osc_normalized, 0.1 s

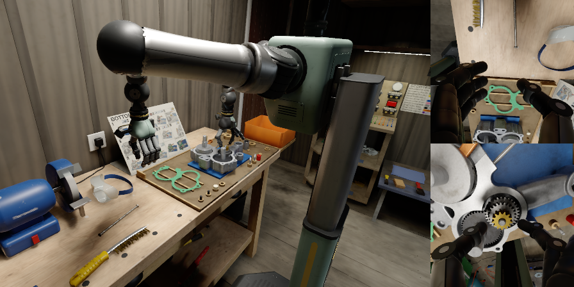R 431 -116 138, -1 0 -100, -26 -97 1, 44, tips 0 -32 145, 23 102 130, 0 30 147, -23 102 130. L 451 371 232, -1 0 -100, 100 -1 -1, 42, tips 0 31 144, 23 -30 146, 0 -29 146, -23 -29 146. Base. Camera -198 833 632, 54 -74 -40, -80 -60 4

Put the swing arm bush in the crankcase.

[0.001, -0.004, 0.005, 0.000, 0.000, 0.000, 0.30, 0.000, 0.000, 0.000, 0.000, 0.000, 0.000, 0.000, 0.000, 0.000, 0.000, 0.000, 0.000, 0.000, 0.000, 0.000, 0.000, 0.000, 0.000, 0.33, 0.000, 0.000, 0.000, 0.000, 0.000, 0.000, 0.000, 0.000, 0.000, 0.000, 0.000, 0.000, 0.000, 0.000, 0.000]
